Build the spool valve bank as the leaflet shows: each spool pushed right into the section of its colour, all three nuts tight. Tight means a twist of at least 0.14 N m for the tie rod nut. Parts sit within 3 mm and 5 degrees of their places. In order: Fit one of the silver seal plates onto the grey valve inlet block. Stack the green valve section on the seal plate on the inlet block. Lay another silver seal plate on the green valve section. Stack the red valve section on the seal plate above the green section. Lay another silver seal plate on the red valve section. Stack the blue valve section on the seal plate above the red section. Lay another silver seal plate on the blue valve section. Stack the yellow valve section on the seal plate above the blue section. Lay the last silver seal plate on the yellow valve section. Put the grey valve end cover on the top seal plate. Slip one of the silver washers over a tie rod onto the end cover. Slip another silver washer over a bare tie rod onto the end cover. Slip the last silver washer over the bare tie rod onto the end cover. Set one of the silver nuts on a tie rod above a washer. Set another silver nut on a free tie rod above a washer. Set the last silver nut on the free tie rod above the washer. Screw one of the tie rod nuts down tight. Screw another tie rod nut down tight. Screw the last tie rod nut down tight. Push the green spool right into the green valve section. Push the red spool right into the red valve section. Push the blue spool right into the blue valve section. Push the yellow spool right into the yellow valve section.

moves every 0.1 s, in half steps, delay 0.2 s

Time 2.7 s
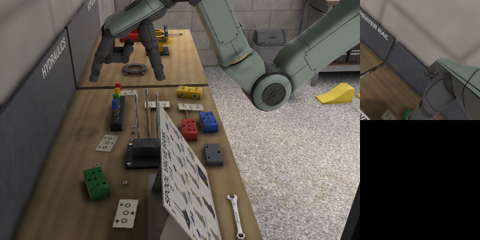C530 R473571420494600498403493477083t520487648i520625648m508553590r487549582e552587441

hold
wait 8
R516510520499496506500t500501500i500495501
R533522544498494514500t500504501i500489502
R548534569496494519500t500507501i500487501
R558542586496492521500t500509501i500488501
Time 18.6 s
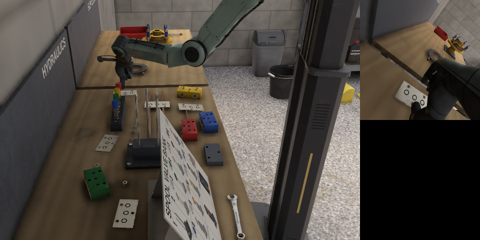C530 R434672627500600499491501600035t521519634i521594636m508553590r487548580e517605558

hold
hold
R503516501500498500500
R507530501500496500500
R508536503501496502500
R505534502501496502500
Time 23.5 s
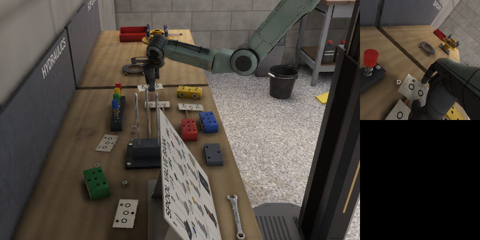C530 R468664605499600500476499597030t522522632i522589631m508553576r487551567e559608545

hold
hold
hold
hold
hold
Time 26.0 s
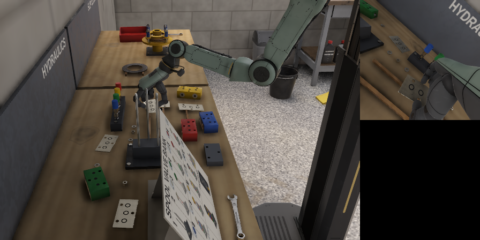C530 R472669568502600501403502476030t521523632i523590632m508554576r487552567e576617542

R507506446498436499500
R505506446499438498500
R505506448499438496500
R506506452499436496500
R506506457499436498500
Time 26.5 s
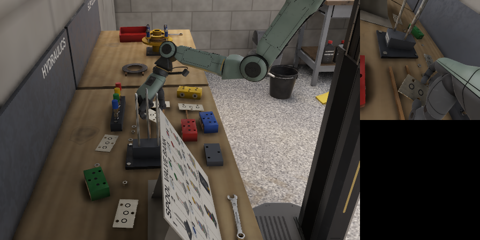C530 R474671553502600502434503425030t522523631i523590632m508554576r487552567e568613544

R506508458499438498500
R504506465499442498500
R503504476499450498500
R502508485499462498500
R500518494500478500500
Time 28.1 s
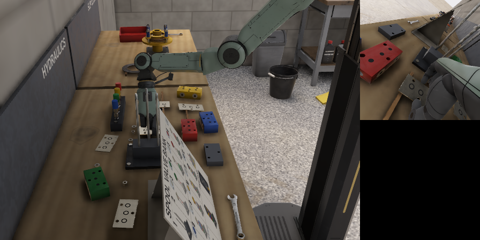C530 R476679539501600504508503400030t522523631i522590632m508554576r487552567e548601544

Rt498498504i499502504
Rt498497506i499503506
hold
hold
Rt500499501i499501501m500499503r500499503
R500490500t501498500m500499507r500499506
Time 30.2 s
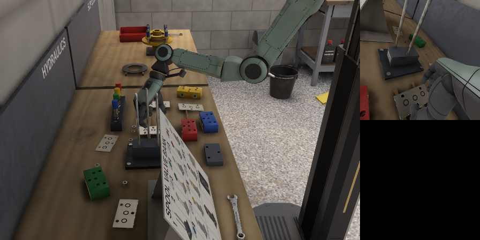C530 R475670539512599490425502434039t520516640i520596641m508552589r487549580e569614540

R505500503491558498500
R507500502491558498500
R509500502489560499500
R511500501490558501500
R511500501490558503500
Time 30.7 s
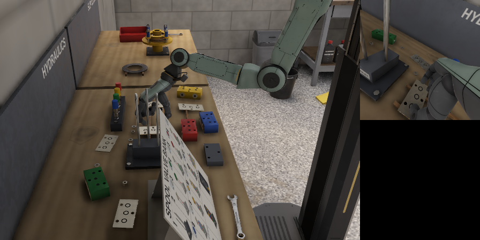C530 R477670539505597475401502485039t520516640i520596641m508552589r487549580e584620535

R511500501489558503500
R511500501489554505500
R511500501492552507500
R511502501492550507500
R512502498492546507500
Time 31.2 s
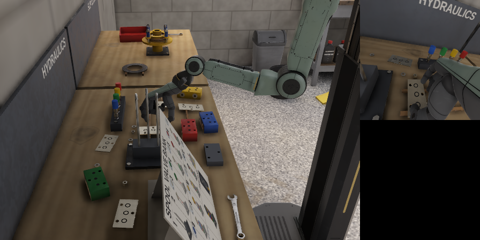C530 R479669539487593467408501539039t520516640i520596641m508552589r487549580e599623529

R512500498493546506500
R511500501493546506500
R511500501494546508500
R512502498494544508500
R512500498496544507500
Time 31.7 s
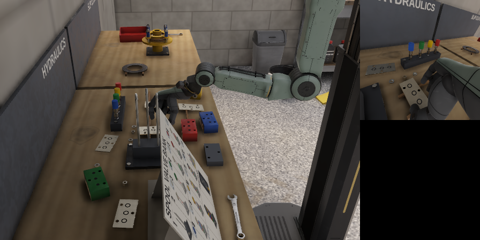C530 R481669540466590471435500576039t520516640i520596641m508552589r487549580e609623527

R512500498497546509500
R512500498497546509500
R510502499498542507500
R506502498498534507500
R502508499499524504500
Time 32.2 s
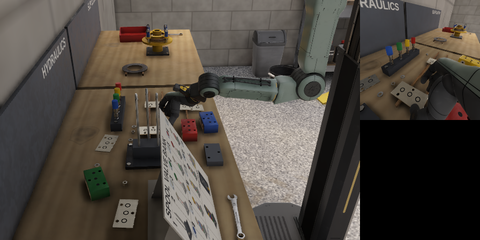C530 R484669540449585486473500596039t520516640i520596641m508552589r487549580e610623527

R500510500501512502500
R498506501500504500500
hold
hold
R489512497t500501498i500500498
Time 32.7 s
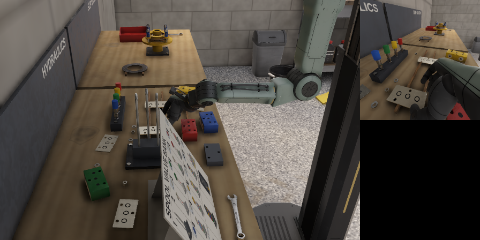C530 R484670540444583496492499600039t520516640i520596641m508552589r487549580e607623526

R480524496498498499500
R476532497
R479532498
R483528499
R491526498
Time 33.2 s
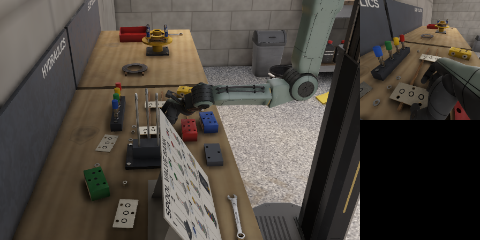C530 R481675540445583495492501600037t520518638i520595639m508552589r487549580e603623526

R498520499
R500512500
hold
hold
Rt499499501i499500501
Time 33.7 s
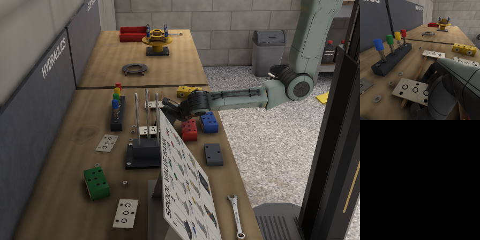C530 R478680539445583495492500600037t520518637i520596639m508552589r487549580e600623525

hold
hold
Rt501503494i501496494
Rt502507491i502493491
Rt501505492i501495493
Rt499504501i500497501
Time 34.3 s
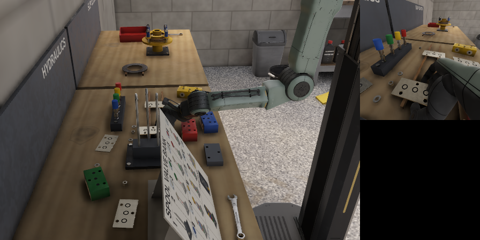C530 R478681539445583495491500600036t521518637i521594638m508552589r487549580e600623525

Rt499512501i501487500m500500497r500500497
Rt501523498i504477495m500500496r500500496
Rt502527494i504474492
Rt503527491i504475490m500500496r500500497
Rt503526491m500500496r500500497
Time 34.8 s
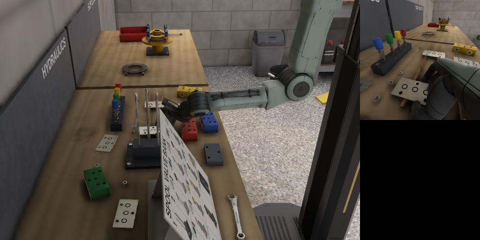C530 R478681539445583495492500600031t521522634i522590634m508553586r487549576e600623525

Rm500500496r500500497
R500498500m500500496r500501497
R500490500i504476491m500500496r500501497
R500476500
R500460500m500500497r500501497
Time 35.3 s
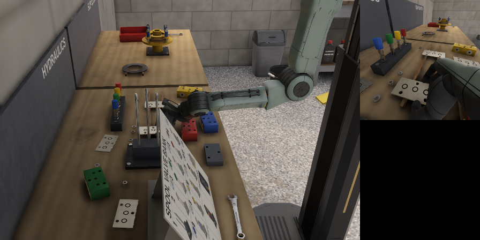C530 R478681539445583495492500600030t521522633i521590634m508553580r487549572e600623525

R500452500
R500450500m500501498r500501498
R500464500
R500484500
hold
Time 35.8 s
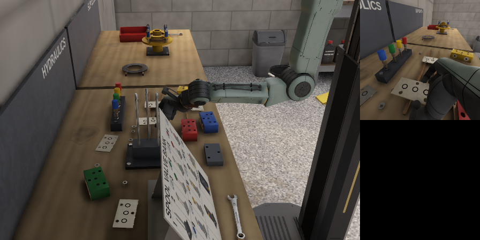C530 R478670539445583495492501600031t521522633i521590634m508554576r487551568e601623525

hold
R501476496
R503450491
R506426484502500499500
R506408477502502499500
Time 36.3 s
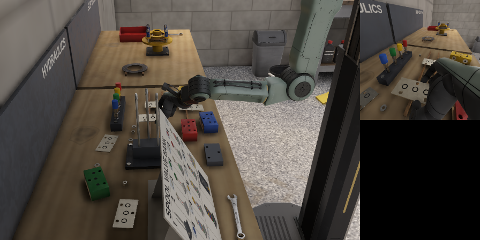C530 R479665539445583495492500600031t521522633i521590634m508554576r487551568e601623525

R504396472502502499500
R504394465
R502396458502500499500
R500398452
R500402444500502500500
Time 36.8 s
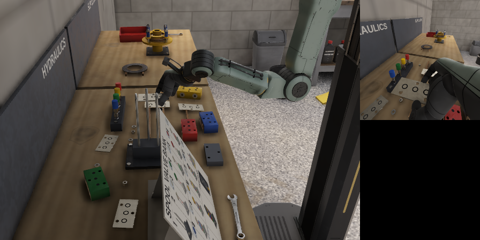C530 R480639531445583497493499600031t521522633i521590634m508554576r487551568e597622524

R497410434
R493428423
R489446416
R486474419
R487498431
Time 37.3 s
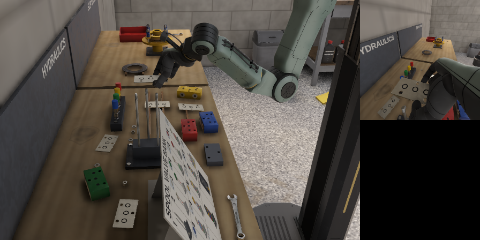C530 R480617516445583498494498600031t521522633i521590634m508554576r487551568e583619515

R491516457
R496524480
R498518492
R499506498
hold
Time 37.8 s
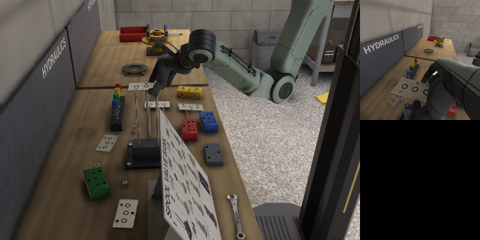C530 R477617500445583498494498600031t521522633i521590634m508554576r487551568e578617508

hold
R501500502
R502504501
R502506501
R500506500
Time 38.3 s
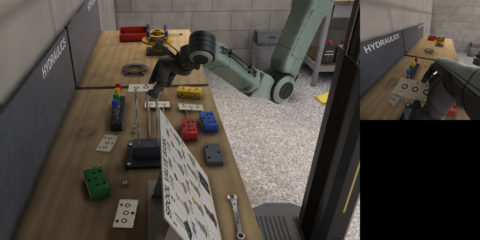C530 R477618500445583498494499600031t521522633i521590634m508554576r487551568e578617509

R500506500
R500506500
R501506502
R501508502
R500508500
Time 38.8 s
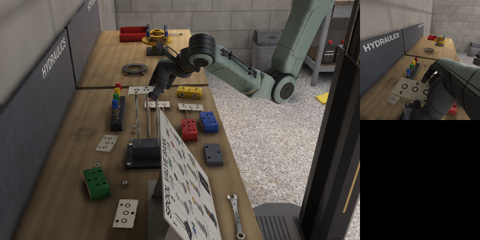C530 R477620500445583498494499600031t521522633i521590634m508554576r487551568e579617509

R502508499
R502510499
R500510500
R500508500
R500506500
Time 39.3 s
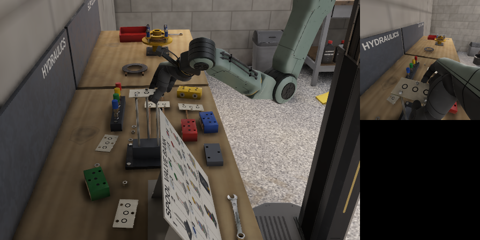C530 R477623500445583498494498600031t521522633i521590634m508554576r487551568e580618510

R500506500
R500504500
R500504500
R500504500
R502504499
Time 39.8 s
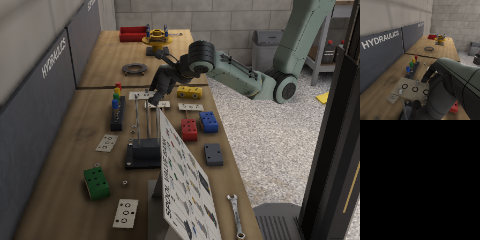C530 R477624500445583498494499600031t521522633i521590634m508554576r487551568e581618510

hold
hold
hold
R501506502
R501516502
R500526500
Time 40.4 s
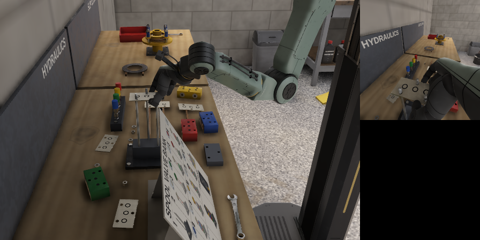C530 R477625500445583498494499600031t521522633i521590634m508554576r487551568e581618510

R500536500501500502500
R500550500
R500562500
R500570500
R500572500
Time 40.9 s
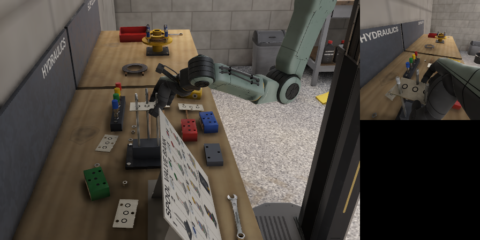C530 R477636500444583498494498600031t521522633i521590634m508554576r487551568e584619512

R500572500
R500572500
R500568500
R500564500
R500552500
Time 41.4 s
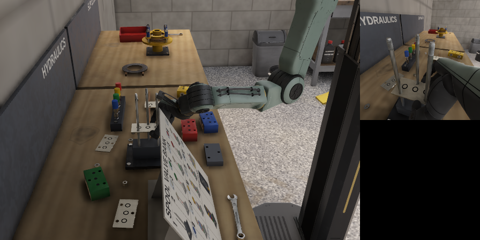C530 R477656500444583498494498600031t521522633i521590634m508554576r487551568e588620515

R501538502
R501524502
R500516500
hold
hold
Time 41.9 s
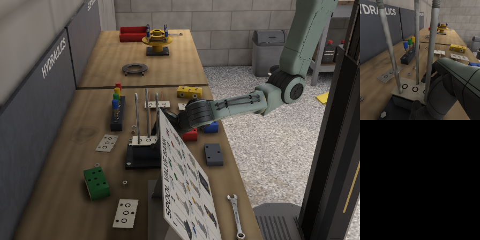C530 R477668500444583498494498600031t521522633i521590634m508554576r487551568e589620515

hold
Rt502520495i503481494r500501500
R500500500t501507499i501493499r500501500
Rt500500501i500500501r500499500
Rt500500502i500500502r500499500
Rt499500502i499500502
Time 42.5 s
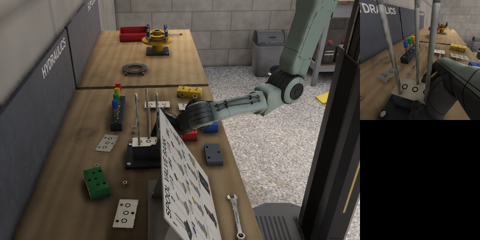C530 R477668500444583498494498600031t521522633i521591634m508554576r487552568e589620515

Rt499500503i500500503
Rt498498506i499502506
Rt497499505i499502506
Rt499499503
Rt501498501i500501500m500499504r500499504
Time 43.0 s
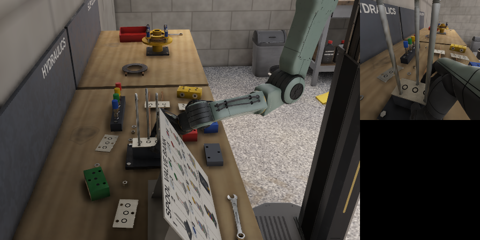C530 R477668500444583498494498600036t520519638i520593639m508554576r487551568e589620515

R502498501m500498508r500499506
R511486501i500501499m500498509r500498508
R519470501500498500500i500501500m500500507r500499507
R531452499500496500500i500501500m500501505r500499505
R539442499500494500500m500501504r500500503
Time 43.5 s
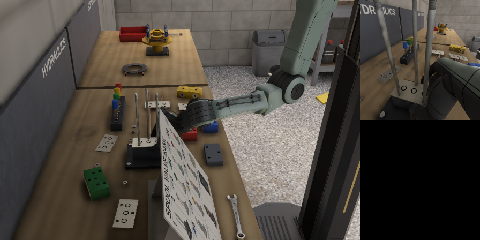C530 R479666500444583498493498600038t520516641i520596642m508552585r487549575e589621515

R537448497500492500500
R526462496500492500500
R514480498500494500500
hold
hold
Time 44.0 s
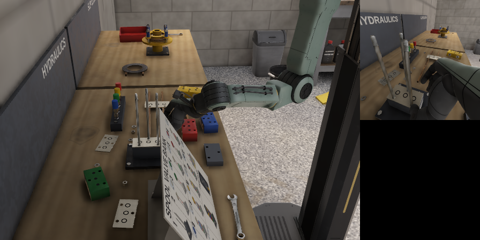C530 R487653500444583494487499599039t520516641i520596642m508553589r487548579e597622519

hold
Rt500499500
Rt500496502i501504503m500500505
Rt502488506i503514507m499505526
Rt500480507i506520507m498531550
Rt497479504i508518504m497560551
Rt498484501i507513501m499564531
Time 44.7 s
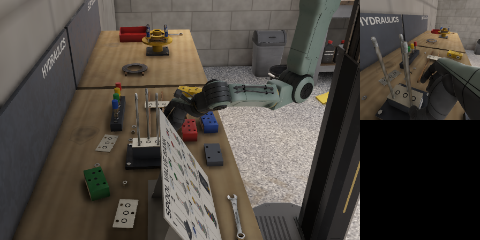C530 R487653500444583494486498599044t520513642i520600644m508552593r487548579e598622520

Rt501492500i505507500m503539508
Rt501496500m503518500
Ri501501500
hold
R500498500500498500500t500504501i500499500m500498500
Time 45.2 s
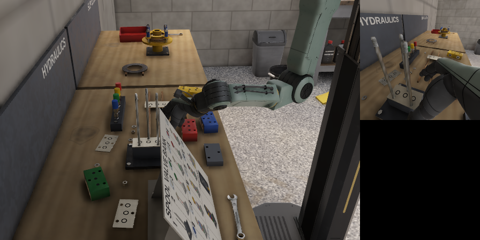C530 R487653500444583494486498599115t520487648i530624650m507622650r487548579e598622520

R497484503501488498500t500507502i500494501m500494500
R492466507504478493500t500510502i500491501m500491500
R483438507505468488500t500511501i500490500m500490500
R475416506507460488500i500490500m500489500
R467408502509456487500t500506500i500491500m500489500
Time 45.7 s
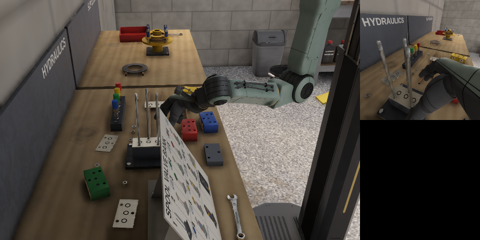C530 R487650500448585490478497597106t519493649i530618650m508619650r487548579e599622521

R461410497511454486500i500490500m500490500
R455416489513452488500t500502498i500497500m500495500
R446428481516448489500t500505499i500497500m500497500
R439444472517444488500t500501500i500501500m500499500
R437466463517444488500t500508500i500494499m500493499r500500499
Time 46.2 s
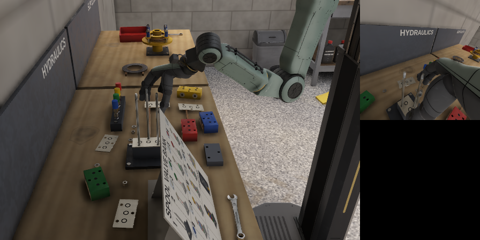C530 R478626499466592479439495579081t519503649i530603650m508603650r487548579e588620518

R434490453516444491500t500501500i500500499m500499500r500500501
R431516444514444492500t500504500i500499500
R429540438515446493500r500500501
R432560433513448494500
R439574435511454495500
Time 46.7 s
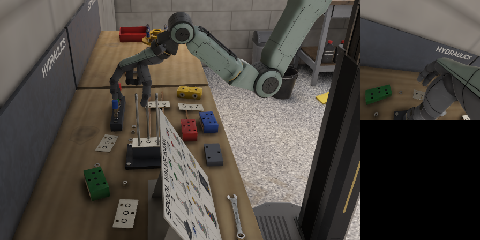C530 R463619489485597481409494540072t519509649i530601650m508600650r487548579e567613513

R446580439510458497500
R454584443510462499500
R461582447508468500500
R467582452506472500500
R471578459507474502500
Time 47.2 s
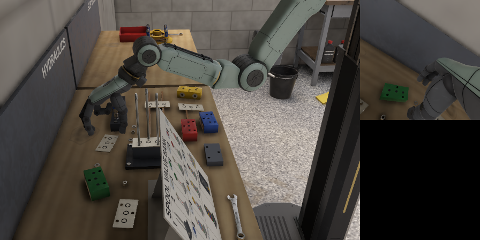C530 R445639471499600491400498492072t519511649i530601650m508602650r487548580e554605509

R477576465507474502500
R483570472507476502500
R490564480505480503500
R496548487502486501500
R501526496
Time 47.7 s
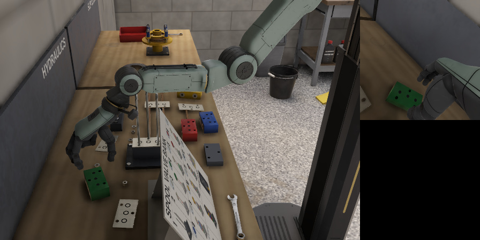C530 R437659461501600499406500466072t519511649i530601650m508602650r487548580e544597505

R504508499501498502500
hold
R502502499
R500510500
R501524498499500498500
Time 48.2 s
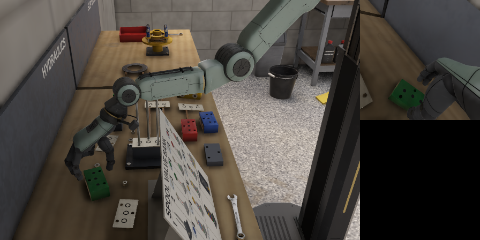C530 R436665459500600500409500460072t519511649i530601650m508602650r487548580e542595504

R501534498
R501538498
R502536499
R502530499
R502522499
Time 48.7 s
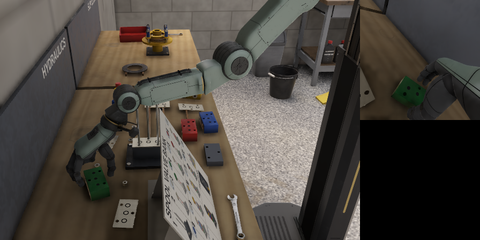C530 R436671459501600500409501460072t519511649i530601650m508602650r487548580e541593503

R500510500
hold
hold
hold
Rt500502500i500498500m500497500
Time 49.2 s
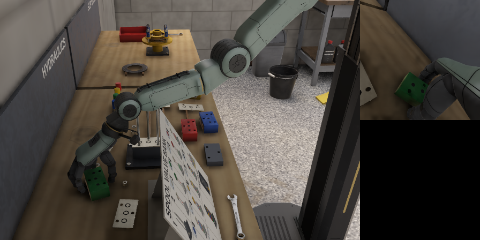C530 R437677459500600500409500460072t519511649i530601650m508602650r487548580e539592502

Rt500504500i500496500m500495500
Rm500495500
Rt500504500i501496500m500495500
Rt500504500i501495500m500495500
Rt500504500i500495500m500495500
Rt500504500i500495500m500495500
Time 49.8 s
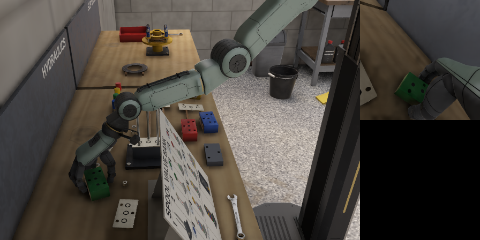C530 R437677459500600500409500460062t520515649i531596650m508595650r487548580e539592502

Rt500504500i500494500m500499500
Rt500504500i500499500
Rt500504499i499497499m500497499
Rt501519497i499489498m500489497r500500497
Rt503533491i498481496m500481494r500500496
R500494500t503539489i498478495m499479493
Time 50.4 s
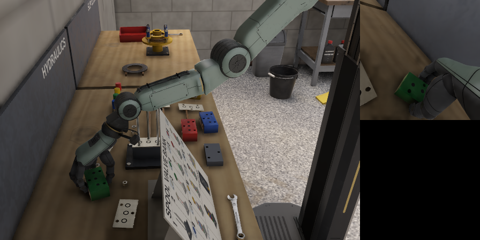C530 R436677459500600500409500460053t520520649i531592650m508593650r487548580e539592502

R500482500r500500496
R500462500t503539488i498477495m499478493
R498436499i498478495r500500497
R494418502501504502500r500501497
R488406510501512502500
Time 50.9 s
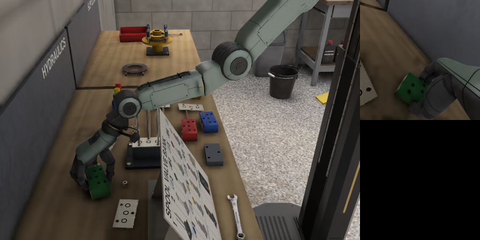C530 R437673459501600500409501460050t520521649i531590650m508590650r487548574e541594503

R479404521501520502500r500501497
R468406533502526501500
R462408539502528501500m500480494r500501497
R463410538502528501500
R471420534502524499500
